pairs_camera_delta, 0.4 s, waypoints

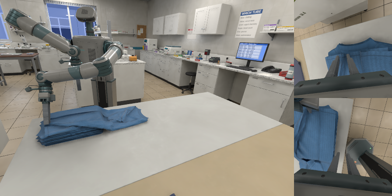R -498 -73 1048, -4 92 38, -42 -36 83, 28. L -577 140 824, 8 100 -5, -41 7 91, 30. Base. Camera 555, 4 -92 -38

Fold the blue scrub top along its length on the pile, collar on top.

R: position x=+0 y=+0 z=+0 | L: position x=-6 y=-18 z=+14 rotation rx=+2.4 ry=-0.5 rz=+0.2 | base forward=+0 left=+0 turn_left=+0.0
